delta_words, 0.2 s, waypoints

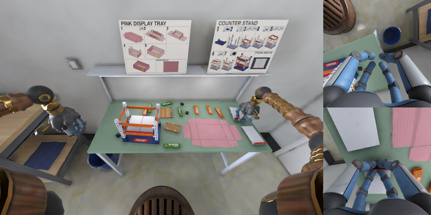R 680 732 575, 0 100 0, -58 0 81, 11, tips 0 -17 179, 16 -1 180, 0 14 179, -14 0 179. L -519 577 359, 0 100 0, -91 -1 -42, 22, tips 0 21 179, 21 0 178, 0 -20 179, -21 0 179. Base. Head 0 46. Camera 765, 0 72 70, 100 0 0

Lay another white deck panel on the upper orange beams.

R down 2 cw 1t500499499i501500500m501500500r505500500 L right 0 tipaway 0 open 1t500500499i501500500m500499500r500500500 B500500500
